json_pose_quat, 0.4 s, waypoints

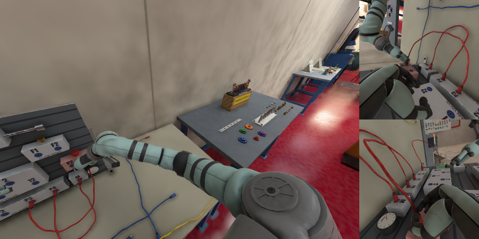R 585 53 161, 57 3 -82, 0 100 4, 1, tips 15 28 90, 16 46 91, 6 36 61. L 550 268 230, 57 14 -81, 0 98 17, 13, tips 14 -22 90, 14 -58 92, 6 -37 62. Base. Head -38 31. Camera 105 -54 638, 64 -52 -57, -61 -79 5
{"right": {"position": [0.585, 0.053, 0.161], "rotation": [0.298, 0.004, 0.954, 0.017], "gripper": 0.001, "thumb": [0.015, 0.028, 0.090], "index": [0.016, 0.046, 0.091], "middle": [0.006, 0.036, 0.061]}, "left": {"position": [0.550, 0.268, 0.230], "rotation": [0.299, 0.027, 0.950, 0.083], "gripper": 0.013, "thumb": [0.014, -0.022, 0.090], "index": [0.014, -0.058, 0.092], "middle": [0.006, -0.037, 0.062]}, "base": [0.000, 0.000, 0.000], "head": [-0.656, 0.541]}

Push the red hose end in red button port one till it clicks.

{"right": {"position": [0.589, 0.053, 0.163], "rotation": [0.298, 0.005, 0.954, 0.017], "gripper": 0.000, "thumb": [0.015, 0.035, 0.087], "index": [0.017, 0.038, 0.087], "middle": [0.006, 0.036, 0.057]}, "left": {"rotation": [0.298, 0.027, 0.951, 0.083], "thumb": [0.014, -0.023, 0.090], "index": [0.014, -0.057, 0.091]}}
